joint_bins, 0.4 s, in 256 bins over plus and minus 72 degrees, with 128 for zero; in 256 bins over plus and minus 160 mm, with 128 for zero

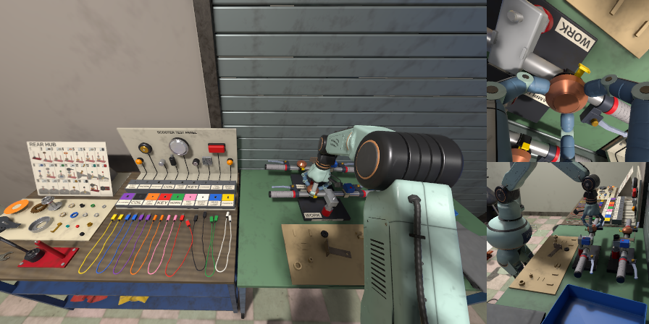R joints 14 37 80 2 56 -105, 555 -136 147, -1 0 -100, -1 100 0, 44, tips 0 -32 135, 25 15 132, -26 14 132. Torso joints 279. Base. Camera 58 207 740, 77 -2 -64, -3 -100 0

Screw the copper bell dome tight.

128 128 127 128 129 207 54 128 128 128 128 128 128 128 128 128 128 128 128 128
